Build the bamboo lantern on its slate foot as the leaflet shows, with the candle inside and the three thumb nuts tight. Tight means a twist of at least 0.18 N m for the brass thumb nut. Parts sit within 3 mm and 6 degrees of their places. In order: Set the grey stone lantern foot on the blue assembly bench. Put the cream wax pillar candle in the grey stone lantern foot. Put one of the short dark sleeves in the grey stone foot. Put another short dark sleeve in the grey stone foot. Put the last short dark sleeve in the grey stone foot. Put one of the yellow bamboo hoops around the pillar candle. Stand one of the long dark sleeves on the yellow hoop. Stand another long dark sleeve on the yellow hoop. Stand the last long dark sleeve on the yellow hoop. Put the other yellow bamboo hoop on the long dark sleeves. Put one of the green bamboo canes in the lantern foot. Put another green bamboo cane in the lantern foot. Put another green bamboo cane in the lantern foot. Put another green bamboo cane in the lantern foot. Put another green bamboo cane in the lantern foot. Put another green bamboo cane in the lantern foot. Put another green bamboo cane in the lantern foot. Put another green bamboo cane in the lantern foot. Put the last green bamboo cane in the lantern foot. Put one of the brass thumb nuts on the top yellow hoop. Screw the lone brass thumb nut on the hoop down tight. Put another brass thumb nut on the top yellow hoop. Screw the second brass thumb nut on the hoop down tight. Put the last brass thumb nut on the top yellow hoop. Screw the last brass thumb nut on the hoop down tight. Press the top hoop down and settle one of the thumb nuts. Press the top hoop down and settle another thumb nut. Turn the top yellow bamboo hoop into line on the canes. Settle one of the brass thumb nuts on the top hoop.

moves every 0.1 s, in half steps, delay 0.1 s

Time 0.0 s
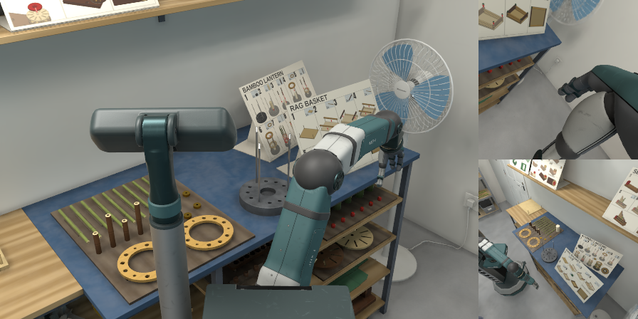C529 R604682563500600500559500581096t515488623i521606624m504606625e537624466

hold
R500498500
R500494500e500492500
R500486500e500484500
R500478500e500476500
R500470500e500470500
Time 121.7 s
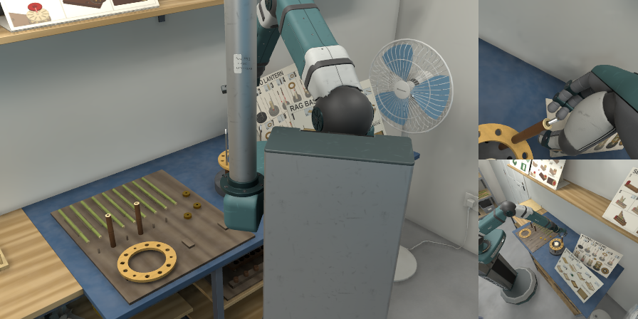C529 R493664633500600500470500595026t515526624i523567625m506568625e526553544

R456462448500490500500
R437486429500486500500
R428506417498484500500
R424514413498482500500
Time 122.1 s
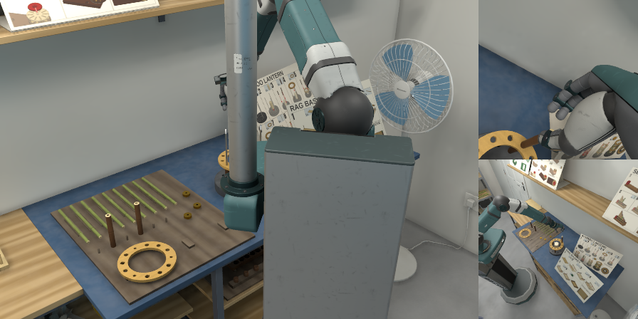C529 R485656623500600501464499593026t515526624i523567625m506568625e523544537

R422516412500480500500
R422516412500480500500
R422516412498480500500
R422516412498480500500
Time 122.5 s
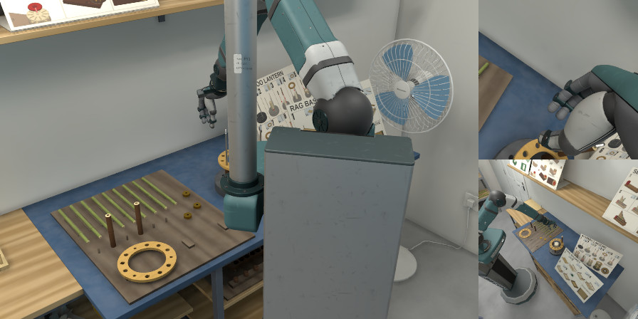C529 R470659605500600501451499587026t515526624i523567625m506568625e516541530

R422514412500478500500t500499500i500501500
R420514410500478500500
R420514410500478500500
R420516410498478500500
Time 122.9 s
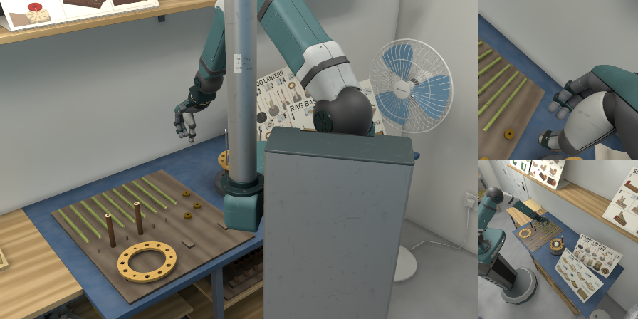C529 R454662587500600501438500578027t515526624i523568625m506568625e508540524

R422516410498478500500
R422514410500478500500
R422516410500478502500m500501500
R424520409500478502500
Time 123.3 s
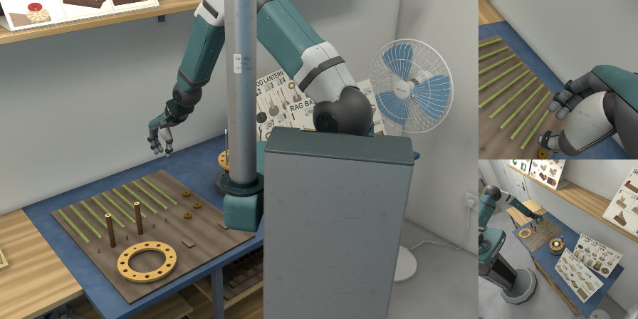C529 R438665568500600500426500567027t515525624i523568625m506568625e499541517

R428528415500480500500
R443546433500484500500
R462562454500490500500
R479558475500494500500
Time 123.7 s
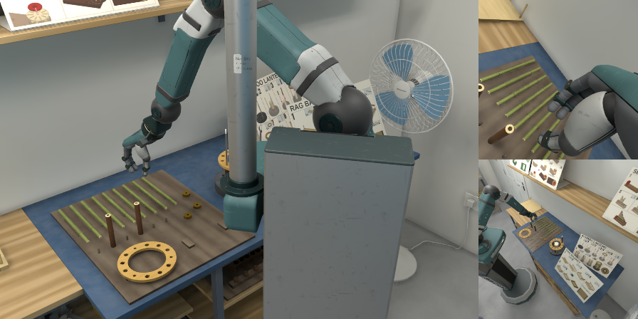C529 R424672552500600500417500555028t515525624i523568625m506569626e490546512

R489542488
R498520496
R500506498
hold
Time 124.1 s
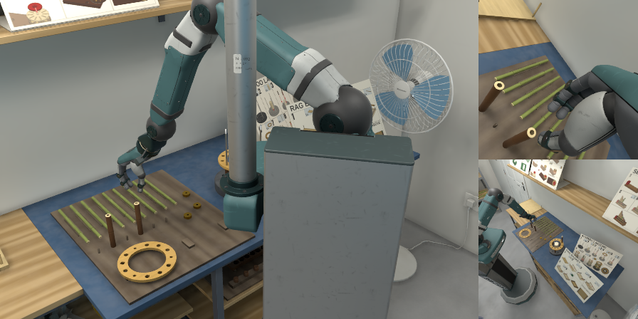C529 R421681548500600500415500553028t515525624i523568625m506569626e485553512

hold
R502520500
R504542500
R502556500
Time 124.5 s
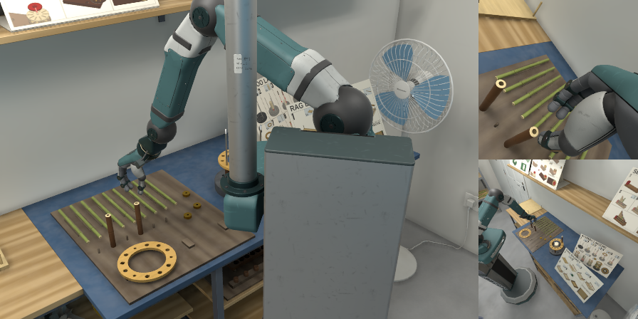C529 R421684548500600500415500553028t515525624i523568625m506569626e485554513

R500558500
R500548500
R502532500
R502516500
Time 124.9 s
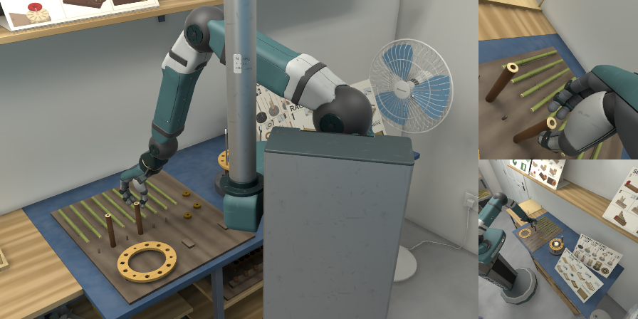C529 R421695548500600500415500553028t515525624i523568625m506569626e481563515

hold
hold
Rt500505500i500495500m500494500
hold
Rt500505500i500495500m500494500
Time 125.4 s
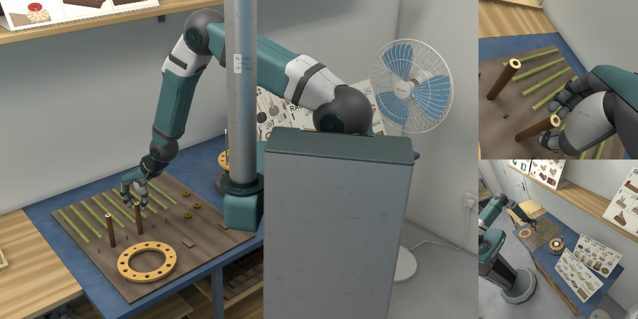C529 R421697548500600500415500553026t515526624i523567625m506568626e481565515

Rt500505500i500495500m500494500
Rt500504500i500495500m500494500
Rt500504500i500495500m500494500
Rt500505500i500494500m500494500
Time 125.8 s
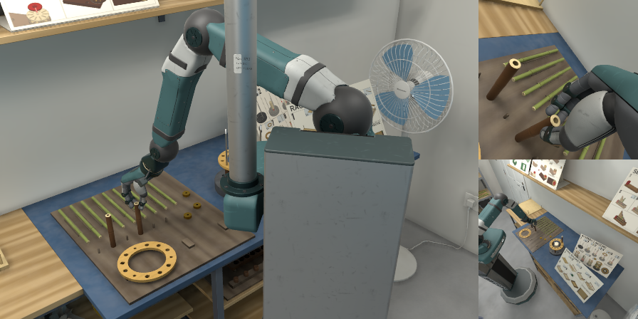C529 R421697548500600500415500553012t515533625i524561626m507559626e481565515

Rt499500500i500494500m500499500
Rt500503499i500498499m500498499
Rt501508497i499498498m500497497
hold
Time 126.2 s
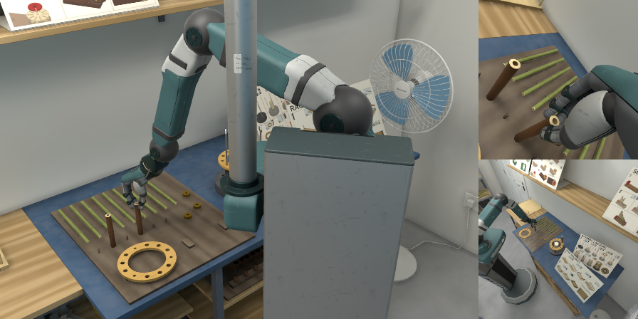C529 R421696548500600500415500553009t515532625i524556626m507557626e481565515

hold
Ri499497499m499497499
hold
hold
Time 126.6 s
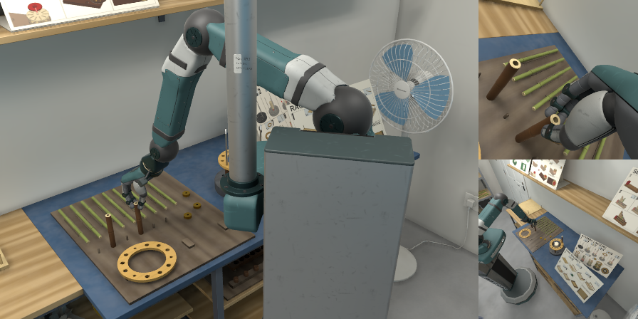C529 R421697548500600500415500553007t515535624i524558625m507557625e481565515

R500486500
R502474500
R506466504500502500500
R515460513500504500500
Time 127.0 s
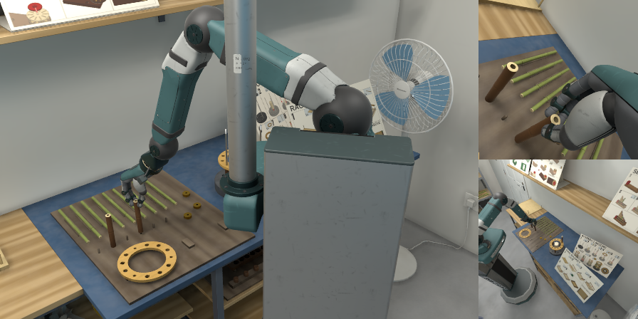C529 R422694548500600500415500553007t515535624i523558625m506556625e481562515

R531454529500508500500
R546448542500512500500
R558440551500516500500
R565436557500516500500
